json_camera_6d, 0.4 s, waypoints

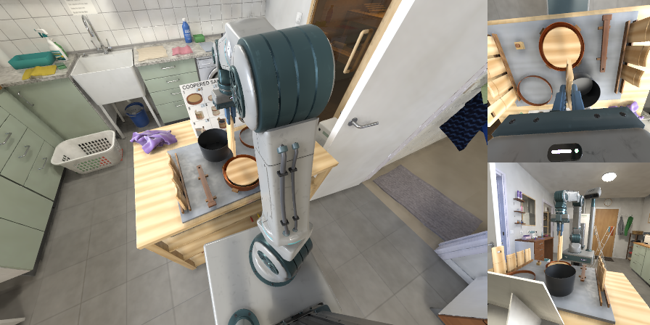R -50 -164 632, -1 63 78, -91 32 -27, 9. Base. Head -18 51. Camera 1548, 0 -63 -78
{"arm": {"position": [-0.050, -0.164, 0.632], "rotation": [0.418, 0.712, -0.565, -0.909, 0.319, -0.270], "gripper": 0.009}, "base": [0.000, 0.000, 0.000], "head": [-0.317, 0.889]}

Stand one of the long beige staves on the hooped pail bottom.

{"arm": {"position": [0.067, -0.119, 0.665], "rotation": [0.417, 0.711, -0.566, -0.909, 0.319, -0.270], "gripper": 0.000}, "base": [0.000, 0.000, 0.000], "head": [-0.317, 0.889]}
